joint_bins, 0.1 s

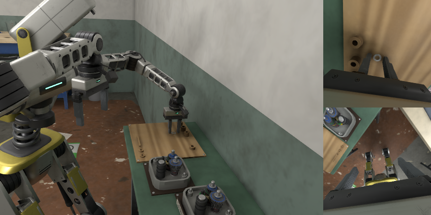R joints 115 24 -81 117 -61 96 -84, 289 -37 288, 0 0 -100, 0 -100 0, 110. L joints 81 78 -101 93 -93 71 -40, 399 454 15, 0 0 -100, -82 -57 0, 33. Torso joints 390. Base. Camera 719 -609 621, -32 86 -40, 93 37 5

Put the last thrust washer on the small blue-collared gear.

128 128 128 128 128 128 128 255 128 128 128 128 128 128 128 76 128 128 128 128
